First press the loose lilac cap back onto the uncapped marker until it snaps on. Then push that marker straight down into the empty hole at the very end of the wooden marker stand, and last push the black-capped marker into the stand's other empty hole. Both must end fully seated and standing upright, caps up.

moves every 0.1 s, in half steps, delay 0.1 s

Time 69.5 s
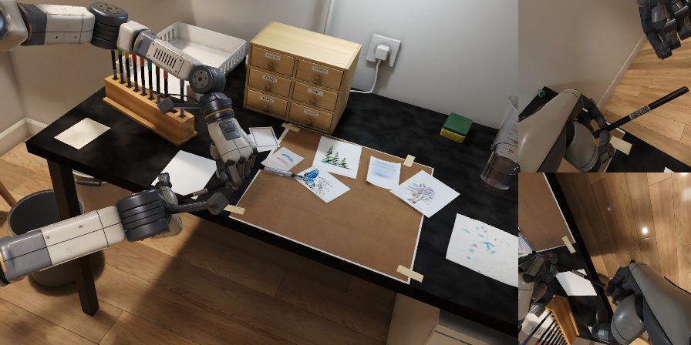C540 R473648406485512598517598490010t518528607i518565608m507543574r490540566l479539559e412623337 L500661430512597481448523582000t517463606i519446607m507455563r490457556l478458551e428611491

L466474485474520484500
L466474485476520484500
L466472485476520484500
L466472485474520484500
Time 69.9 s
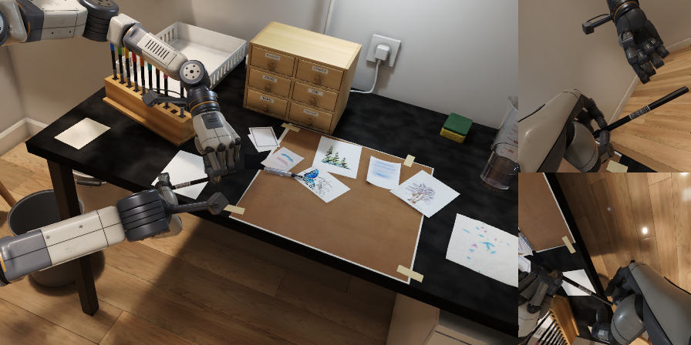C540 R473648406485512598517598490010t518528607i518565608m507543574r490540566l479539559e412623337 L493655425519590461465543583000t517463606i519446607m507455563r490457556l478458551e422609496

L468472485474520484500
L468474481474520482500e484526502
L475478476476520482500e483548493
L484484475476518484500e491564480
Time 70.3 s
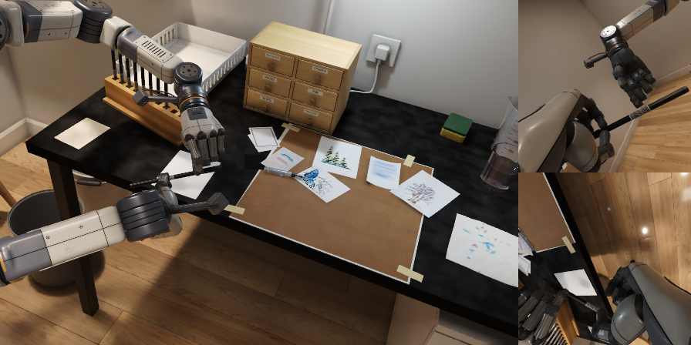C540 R473648406485512598517598490010t518528607i518565608m507543574r490540566l479539559e412623337 L486649420523578442484562577000t517463606i519446607m507455563r490457556l478458551e417611498

L496490471478516487500e501566470
L502496472483514489500e509558465
L503500482493508493500
L501500494498502498500
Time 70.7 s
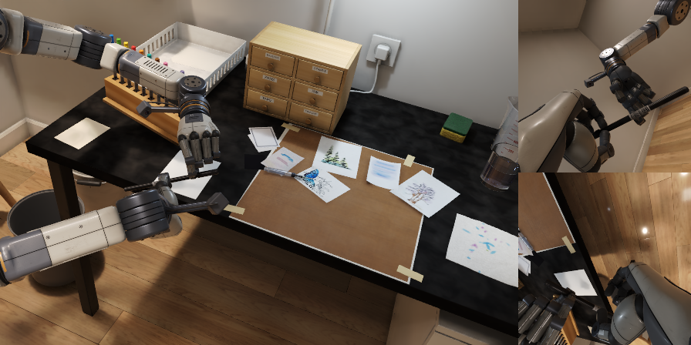C540 R473648406485512598517598490010t518528607i518565608m507543574r490540566l479539559e412623337 L485646414523567429499573568000t517463606i519446607m507455563r490457556l478458551e417625492

Lt501495498i501506496
hold
R500502502
R498504512503504496500
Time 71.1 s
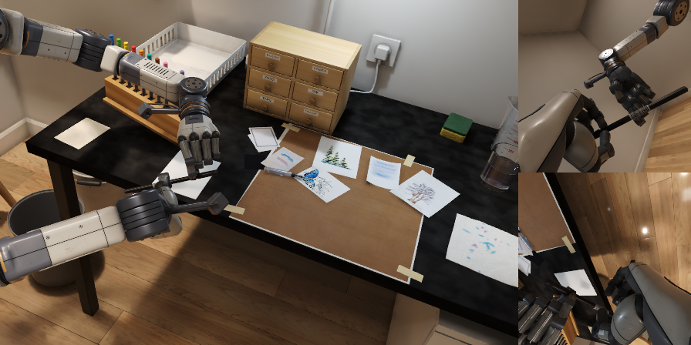C540 R473648406485512598517598490010t518528607i518565608m507543574r490540566l479539559e412623337 L485646414523567429499573568000t517464606i519446607m507455563r490457556l478458551e417626492

R497506522503506492500
R496508528503504490500
R496508530501504492500
R496504530501502494500
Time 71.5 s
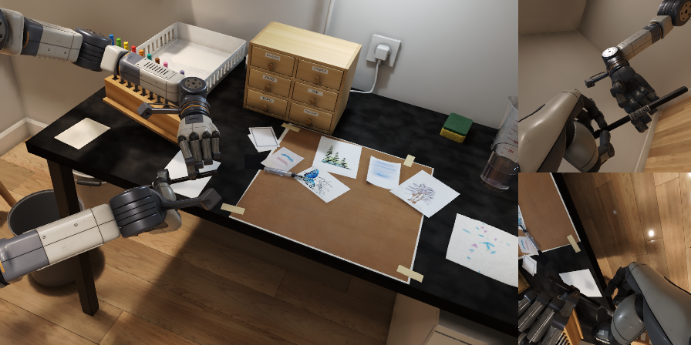C540 R472650411488511599522597492010t518528607i518565608m507543574r490540566l479539559e410626337 L485646414523567429499573568000t517464606i519446607m507455563r490457556l478458551e417626492

R497502522
R498502512
hold
hold
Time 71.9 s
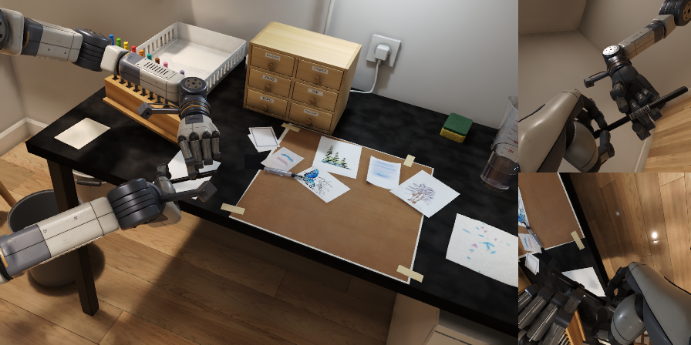C540 R472650415489511599524597492010t518528607i518565608m507543574r490540566l479539559e410627339 L485646414523567429499573568000t517464606i519446607m507455563r490457556l478458551e417626492

Rt500503500i500498500
Rt500505500i501495500
hold
Rt500503500i501495500
Ri500495500
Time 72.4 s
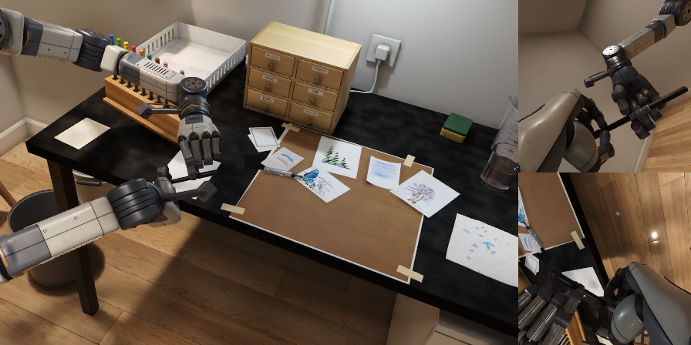C540 R472650415489511599524597492004t518532607i518561608m507543574r490540566l479539559e410627339 L485646414523567429499573568000t517464606i519446607m507455563r490457556l478458551e417626492

Rt500502499i500495500
Rt500502499i500495500
Rt500503500i501495500
Rt500499500i500499500
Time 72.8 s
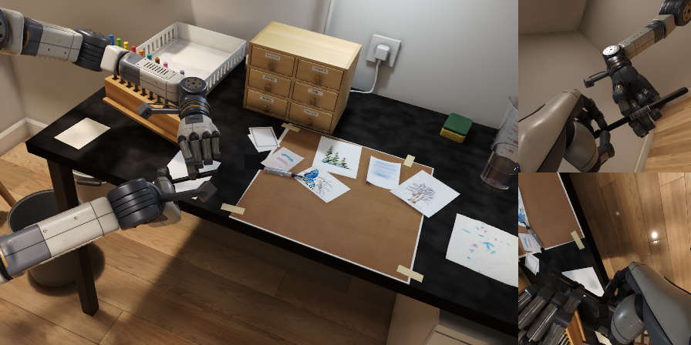C540 R472650415489511599524597492000t518535606i519555608m507543574r490540566l479539559e410627339 L485646414523567429499573568000t517464606i519446607m507455563r490457556l478458551e417626492

Rt500502498i500498498m500500498r500500499l500500499
Rt501504497i501497497m500500497r500500497l500500497
Rm500500497l501500497
Rt501505498i501496498m500500497r500500497
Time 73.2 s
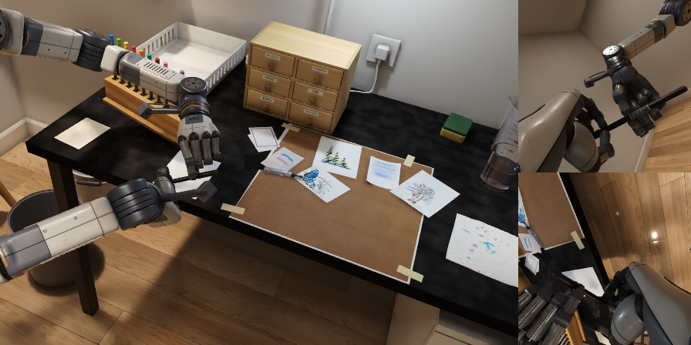C540 R472650415489511599524597492000t518535606i519554607m507543573r490540564l479539558e410627339 L485646414523567429499573568000t517464606i519446607m507455563r490457556l478458551e417626492

Rt500504499m500500497r500500497l501501498
Rm500500497l500500498
Rm500500497r500500497l500500498 Lt500496498i501505497
Rt500504498m500500497l500500498 Lt500498500i500503499
Ri500495498m500500497r500501497l500501498 Lt500501500i500499500
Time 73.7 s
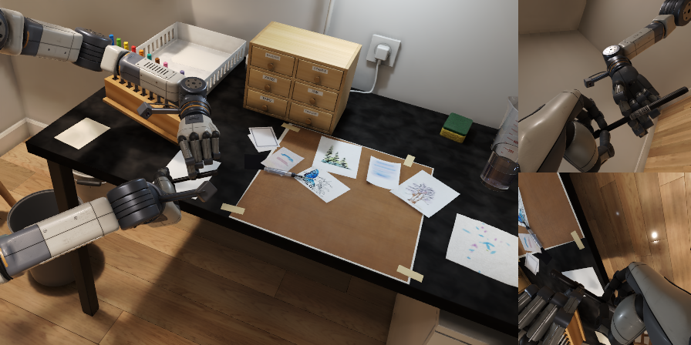C540 R472650415489511599524597492000t518536606i519554608m507543567r491540560l479539554e410627339 L485646414523567429499573568000t517464606i519446607m507455563r490457556l478458551e417626492

Lt500503500i499497500
Rm500501498l500501498 Lt500504499i499496499
Rm500501498r499501499 Lt500508501i499490500m500501504r500501502l500501501
Lt500505500i499492500m500501506r500502506l501502505
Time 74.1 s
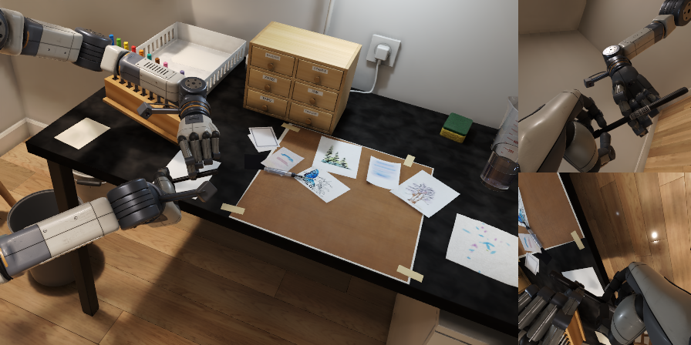C540 R472650415489511599524597492000t518536606i519554608m507544564r491541557l479541552e410627339 L485646414523567429499573568004t517468606i518442607m507455563r490457556l478458551e417626492

Lm500500506r500500505l500502504
Rm500501499r500501499l500501500 Lm500500506r500501503l501502504
L496486512m500500505r500500502l501502503e491498505
L494468529502498502500r500500502l501501503e481492515
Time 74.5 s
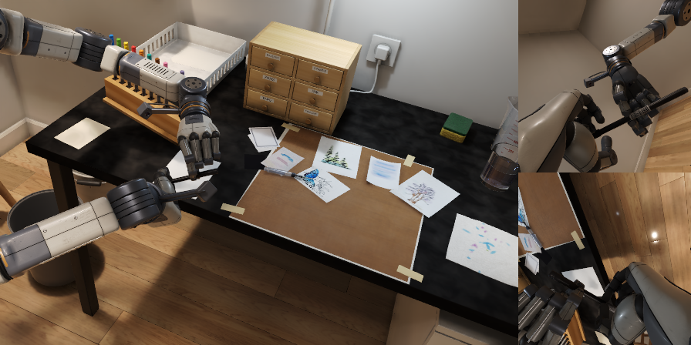C540 R472650415489511599524597492000t518536606i519554608m507545563r490542556l478541551e410627339 L485646414523567429499573568011t517472606i518435607m507456571r490459561l478461556e417626492

L497458534505488507500t500500501m500500502r500500502e476480525
L507454523508478513500r500500502e480466527
L514454514511474518500r500500502l500500501e488456526
L517456511511472518500r500500502e492450525
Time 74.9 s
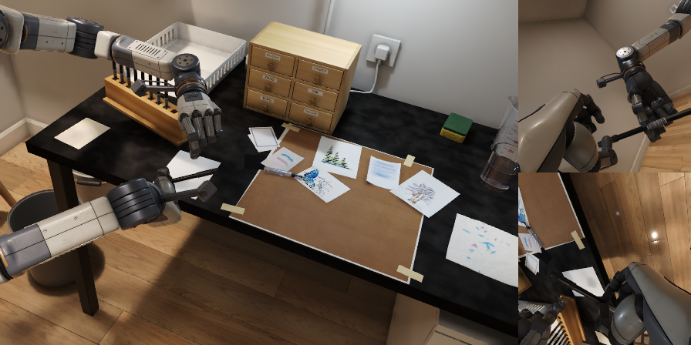C540 R472650415489511599524597492000t518536606i519554608m507545562r490542556l478542551e410627339 L486637420526571435486569571011t517472607i518435607m507457574r490459564l479462558e413621496

L515458508510472516500r500501501l500499501e495450521
L513464506508476513500r500501501e500450516
L510478503505486509500
hold
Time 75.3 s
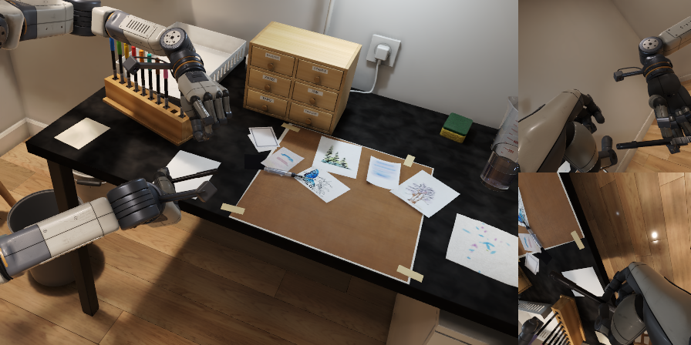C540 R472650415489511599524597492000t518536606i519554608m507545562r490542556l478542551e410627339 L489629422529579445466562571011t517472607i518435607m507457574r490460566l479461559e412610501

L500500500500498500500
hold
hold
hold
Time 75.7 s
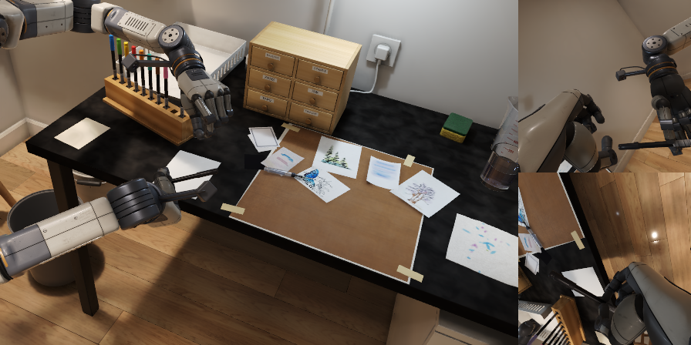C540 R472650415489511599524597492000t518536606i519554608m507545562r490542556l478542551e410627339 L489628422529579446464561570011t517472607i518435607m507457574r490460566l479461559e412608501

Lt501501502i500498504m499500502
Lt501509510i499488513m499499515
Lt502524517i501474517m498482538
Lt500532514i504466511m500451546
Lt499529505i505475503m501442532
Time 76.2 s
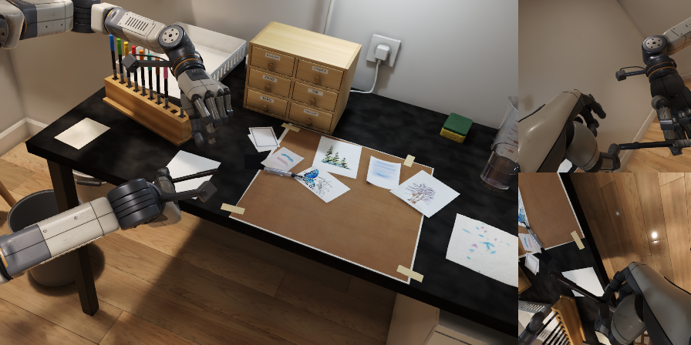C540 R472650415489511599524597492000t518536606i519554608m507545562r490542556l478542551e410627339 L489628422529579446464561570042t519488622i517413624m505448604r490460566l479461559e412609501

Lt497516499i505488499m502457511
Lt497508498i503496499m501480500
hold
Lt499502500m500498500
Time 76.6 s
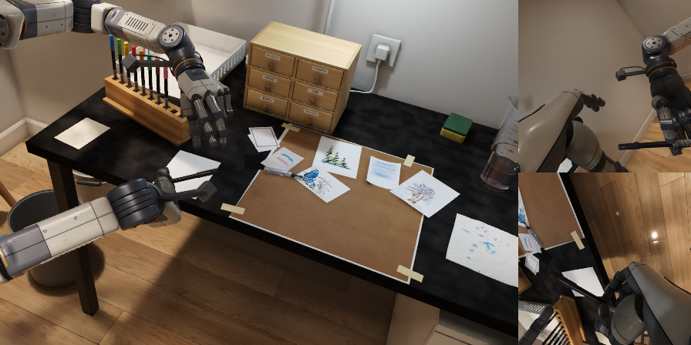C540 R472650415489511599524597492000t518536606i519554608m507545562r490542556l478542551e410627339 L489628422529579446464561570096t516511623i523394624m506395625r490460566l479461559e412609501

hold
hold
R499500508502502488500 L495496505503494505500t500483501i500515501m500512500
R500500516502504476500 L490490511507486509500
R497502522503504470500 L488488512508482511500t500486500i500512500m500512500
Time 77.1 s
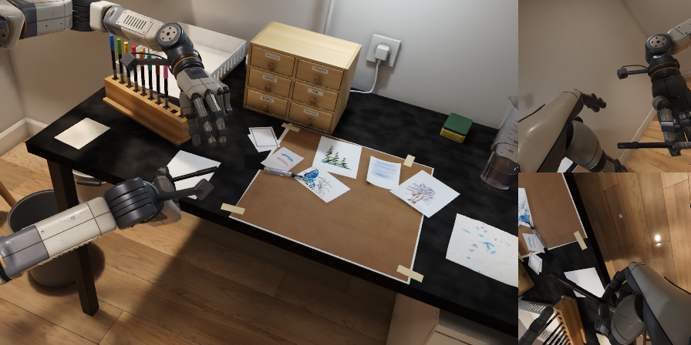C540 R472650416491511599530595492000t518536606i519554608m507545562r490542556l478542551e409628338 L488628423529581448461559570086t515503624i523404626m506401625r490460566l479461559e411608502

R496502524503504466500 L488488512508478511500t500488500i501511500m500512500
R498500526504504462500 L486486514508478513500t500485500i500512500m500512500
R498502526502504462500 L486486514508478513500t500486500i500512500m500512500
R496504526502506462500t501504499i501495497r500501499 L488486514510478514500t500489500i500512500m500512500
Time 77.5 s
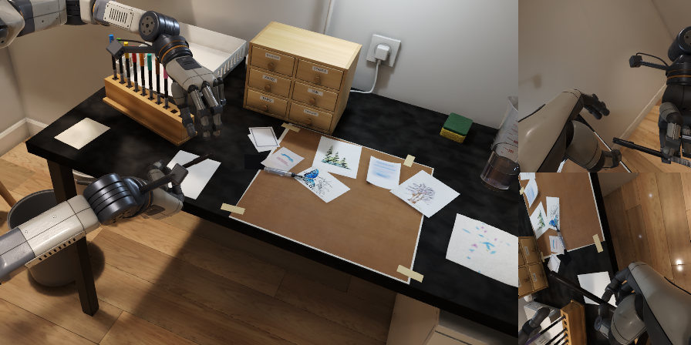C540 R471650422496511599553584493000t518536606i519554608m507545562r490542556l478542551e405634337 L485625427529586458445551566053t515485624i524419625m506416625r490460566l479461559e407606504

R496502526503506464500 L488486514510478514500t500491500i500512500m500512500
R496502526503504464500 L488488514508476513500t500499500i500505500m500511500
R498502526504504462500 L488488514508476513500t500498500i500504500m500505500
R498502526504504462500 L488486514510478514500t500501500m500500499
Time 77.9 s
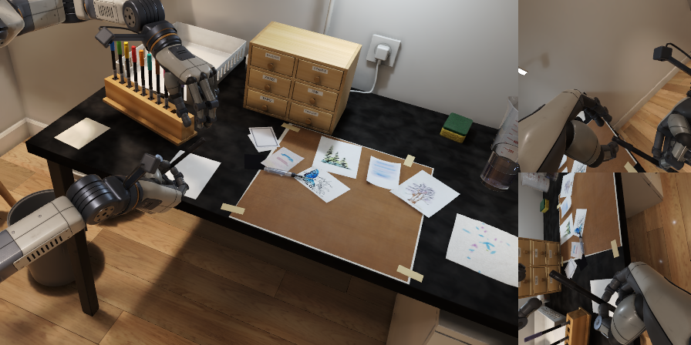C540 R471651428502509600575566492000t518536606i519554608m507545562r490543556l478542551e400639338 L482623430526591469429540558032t515477624i524430625m506431625r490460566l479461559e405606504

R498502526503506464500 L488486514510478514500t500495499i500504499m500501499r500500499l500500499
R496502526503506464500 L488486514508478513500t500499500i500501500m500501500r499500500l500501500
R496504526503504464500 L488488514508478513500t500496500i500502500m500504500r500500499l500500499
R498504524501504464500 L488488514508478513500t500500501i500499500m500499500r500500501l500500501
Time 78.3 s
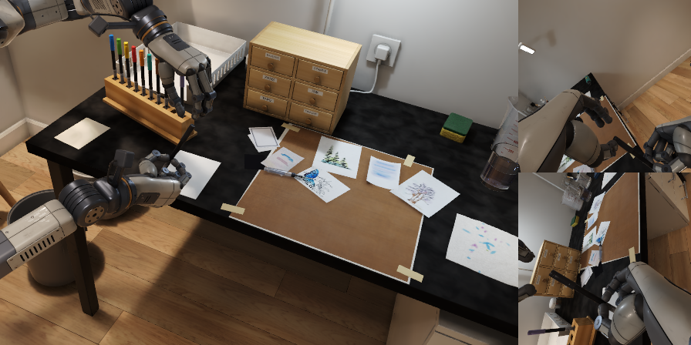C540 R470651433508505600590543491000t518536606i519554608m507545562r490543556l478542551e396645342 L479620434521595479417529548027t515475624i524433625m506432625r490460566l478461559e407604504

R498502526502506462500 L488486514510478514500t500494499i500502499m500502499r500500499l501500499
R498504526504506462500 L488488514510478514500t500501500i500498500m500499500r500500501l501500501
R498504526503504464500 L488488512508478513500m500500501
R499504522503504468500 L488488512508478513500
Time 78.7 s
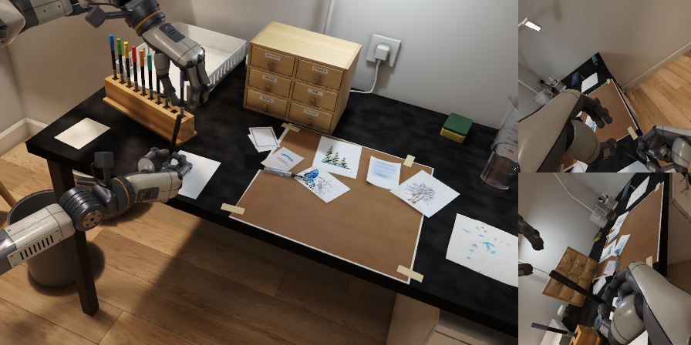C540 R470652439512500599598516489000t518536606i519554608m507545562r490543556l478542551e392649348 L476617437514598488408517534024t515472624i524433625m506433625r490460566l479461559e410600504

R497502520502504474500 L488488514510478514500
R498500512502502486500 L488488514510480514500
L488492514508480513500
R500500500500500498500 L484504514507482509500
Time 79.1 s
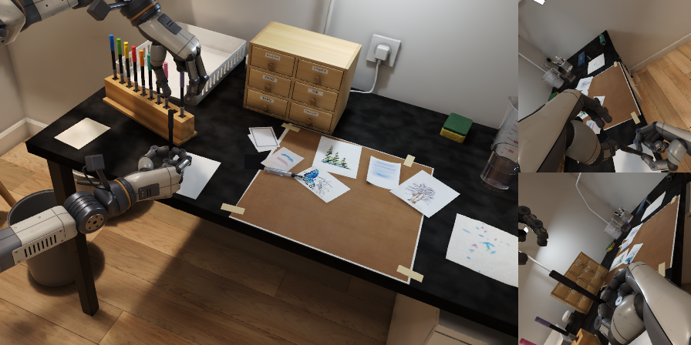C540 R470652443513496599599500487000t518536606i519554608m507545562r490543556l478542551e391650353 L473615441505600497402506519027t515474624i524432625m506432625r490460566l479461560e414595502

L480518513505488507500
L482524511
L487524506
L491514503
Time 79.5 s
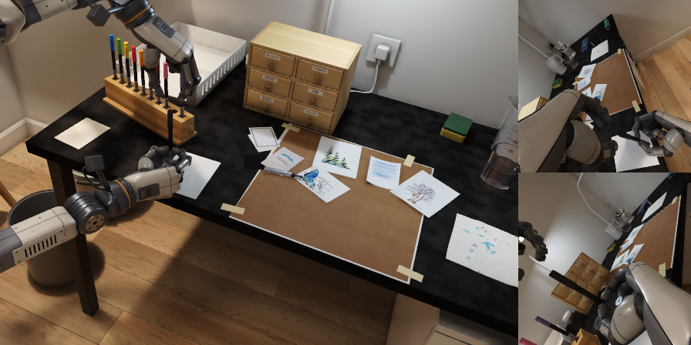C540 R470652443513496599599500487000t518536606i519554608m507545562r490543556l478542551e391650353 L469618444501600499401501511027t515474624i524432625m506432625r490460566l479461560e414595502

hold
L500500500
hold
L500502498
L503514492
L506528489498500500500
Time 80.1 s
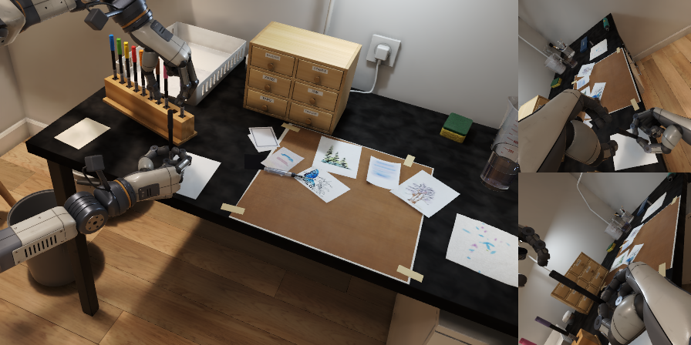C540 R470652443513496599599500487000t518536606i519554608m507545562r490543556l478542551e391650353 L468620444501600500401501512027t515474624i524432625m506432625r490460566l479461560e412597503

L505532491
L503528496498500500500
L500526498
L500522498
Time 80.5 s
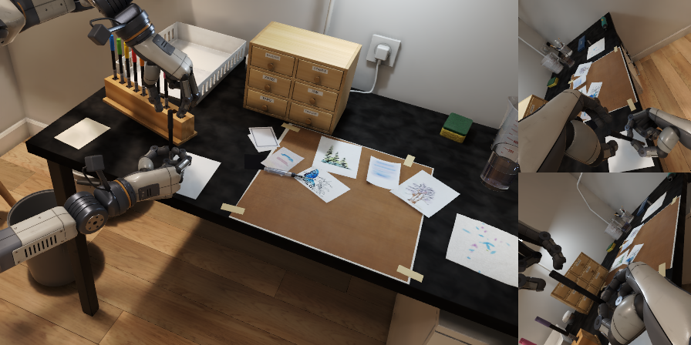C540 R470652443513496599599500487000t518536606i519554608m507545562r490543556l478542551e391650353 L470626442501600499401501512027t515474624i524432625m506432625r490460566l479461560e412598503

L500514500
L500504500
hold
hold
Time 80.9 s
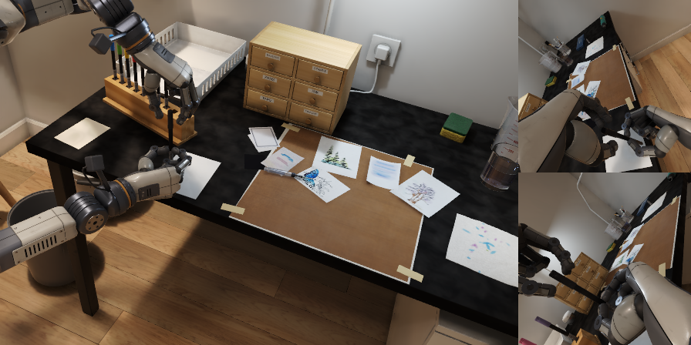C540 R470652443513496599599500487000t518536606i519554608m507545562r490543556l478542551e391650353 L470629442501600498401501512027t515474624i524432625m506432625r490460566l479461560e411599503

Lt500495500i500504500m500505500
hold
Li500505500m500506500
Lt500496500i500505500m500506500
Li500505500m500506500
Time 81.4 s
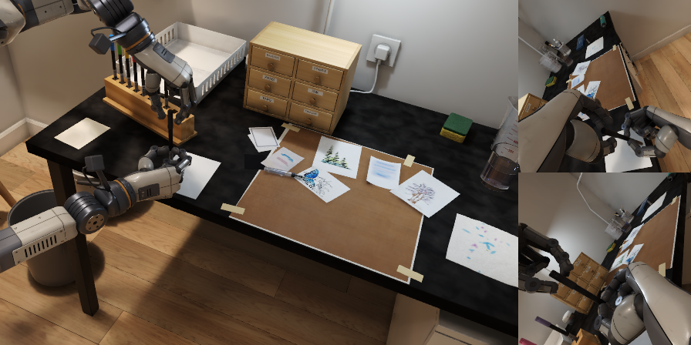C540 R470652443513496599599500487000t518536606i519554608m507545562r490543556l478542551e391650353 L470629442501600498401501512017t515469624i524437625m506438626r490460566l479461560e411599503

Lt500496500i500505500m500506500
Lt500496500i500505500m500506500
Lt500496500i500505500m500506500
Lt500496500i500505500
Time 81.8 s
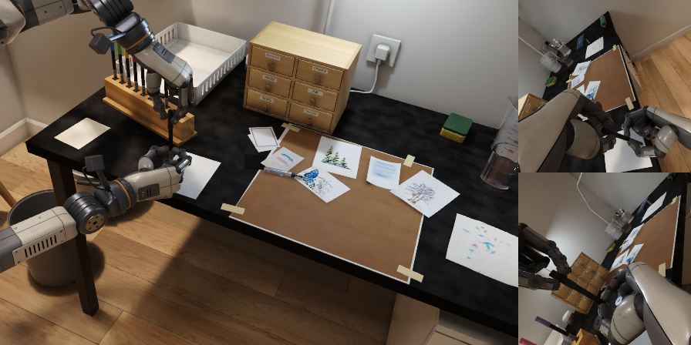C540 R470652443513496599599500487000t518536606i519554608m507545562r490543556l478542551e391650353 L470629442501600498401502512005t515465624i524443625m506446626r490460566l479461560e411599503

Lt499500500i500505500m500501499
Lt500497499i500501499m500503498r500500499
Lt501492497i499502498m500505497r500500498l500500498
Lt501490497r500500497l500500497
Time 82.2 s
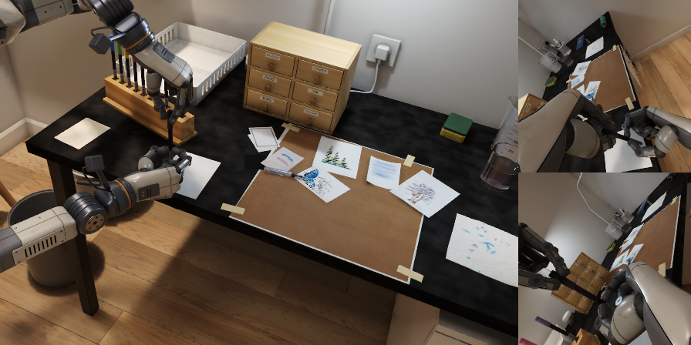C540 R470652443513496599599500487000t518535606i519554608m507545562r490543556l478542551e391650353 L470629442501600498401502512003t515465625i524446625m506448625r490460566l479461560e411599503

Li499503499r500500497
Lr500500497l501500497
Lr500500497
Lr500500497l501499498
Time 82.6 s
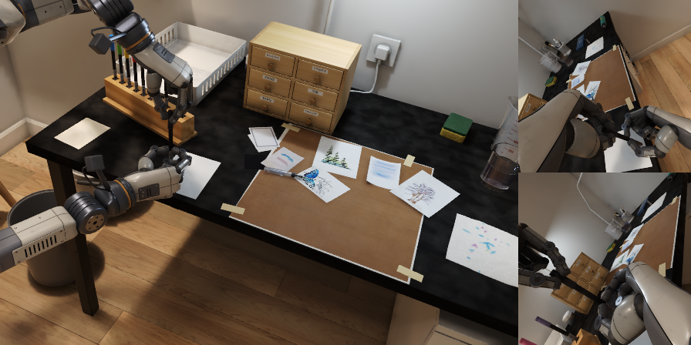C540 R470652443513496599599500487000t518535606i519554608m507545562r490543556l478542551e391650353 L470629442501600498401502512001t516463624i524445625m507448625r490460562l479461556e411599503

Lr500500497l500500498
Li499504498l500500498
Rt500502499i500497498 Lt500491497r500499497l500500498
Rt500501500i500499500 Ll500499498
Rt500498500i500502500 Li499504499
Rt500495501i499504500 Lm499505498r500499499l500499499
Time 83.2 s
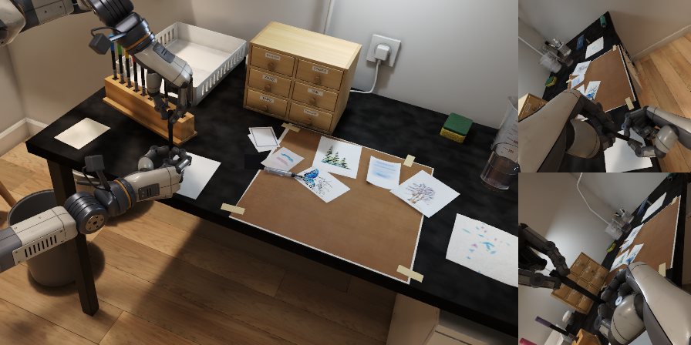C540 R470652443513496599599500487000t518535607i519554608m507545562r490543556l478542551e391650353 L470629442501600498401501512001t516463624i524445625m507448625r490459558l479460552e411599503

Rt500491500i499512499m500499503r500499502l500499501 Lt500491497l500499499
Rt500492501m500499506r500496503l500500503 Li499505498r499499499
Rt499498499i499506500r500499505l500499504 Lt500490497r499499499
Rt500502499m499500506r500499503 Lr499498499
